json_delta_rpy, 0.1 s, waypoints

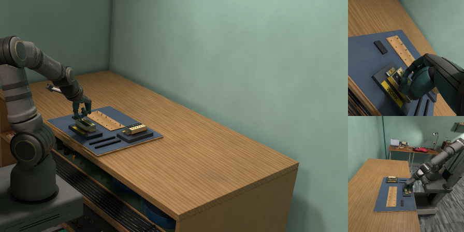R 386 240 63, 0 0 -100, 99 17 0, 0, tips 14 32 90, 16 45 92, 5 37 58. Base. Camera -618 -1243 843, 65 66 -38, 73 -67 10

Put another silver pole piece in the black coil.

{"arm": {"position": {"x": 0.0, "y": 0.0, "z": -4.0}, "rotation": {"roll": 0.1, "pitch": -0.2, "yaw": -0.1}, "thumb": {"thumb_x": 1.1, "thumb_y": 2.1, "thumb_z": -1.4}, "index": {"index_x": 0.3, "index_y": -2.4, "index_z": -1.3}, "middle": {"middle_x": 0.0, "middle_y": 0.0, "middle_z": -0.1}}, "base": {"forward": 0.0, "left": -0.1, "turn_left": 0.0}}
